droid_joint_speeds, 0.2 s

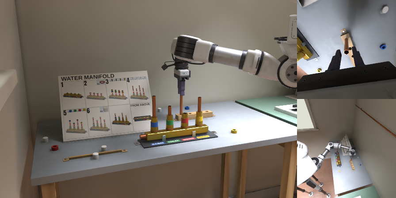R joints -26 102 97 83 77 85 72, 800 -160 967, -1 -1 -100, 79 -62 0, 32. Torso joints 665. Base. Camera -32 1021 1292, 65 -72 -24, -75 -66 -2

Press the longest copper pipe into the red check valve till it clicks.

[0.01, -0.11, 0.09, 0.02, 0.10, -0.11, -0.02, 0.71, 0.000, 0.000, 0.000, 0.00]
